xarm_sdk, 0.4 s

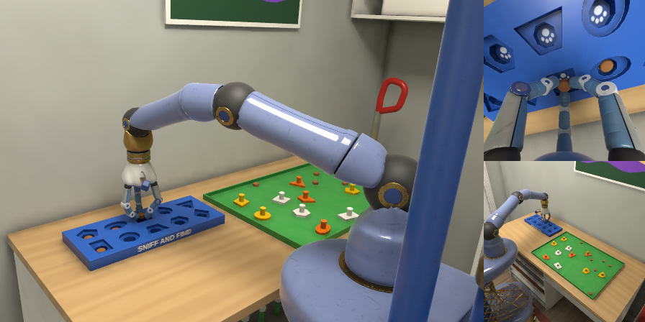R 672 161 42, 0 0 -100, 77 63 0, 19, tips 0 -18 146, 15 8 146, -14 8 145. Base. Camera -250 684 553, 68 -66 -32, -68 -73 5
arm.set_servo_cartesian([672.2, 161.0, 42.2, 180.0, 0.4, 129.4])
arm.set_gripper_position(111)
arm.move_thumb(0.0, -18.0, 146.2)
arm.move_index(15.1, 8.4, 145.5)
arm.move_middle(-14.2, 8.4, 145.3)
base.move(0.0, 0.0, 0.0)

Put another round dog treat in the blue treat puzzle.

arm.set_servo_cartesian([672.3, 161.0, 42.3, 179.9, 0.4, 129.4])
arm.set_gripper_position(120)
arm.move_thumb(0.0, -19.1, 146.3)
arm.move_index(16.1, 9.0, 145.6)
arm.move_middle(-14.9, 9.2, 145.3)
base.move(0.0, 0.2, 0.0)
